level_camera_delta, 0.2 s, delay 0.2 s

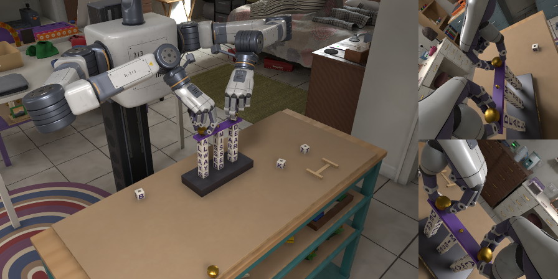R -27 548 932, 0 100 0, 87 0 -49, 19, tips 15 29 124, 24 62 125, 7 64 126, -9 40 59, -21 40 53. L 68 548 1016, 0 100 0, 33 0 95, 19, tips 15 -28 124, 23 -63 126, 6 -62 125, -10 -40 59, -21 -40 53. Base. Camera 1564, -1 53 85, 100 1 0

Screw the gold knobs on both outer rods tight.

R499500500500577500485t500505499i500498499m500498499r500501499l500500500 L500500501500576500485t500496499i499502499m500502499r500499499l500500499 B500500500
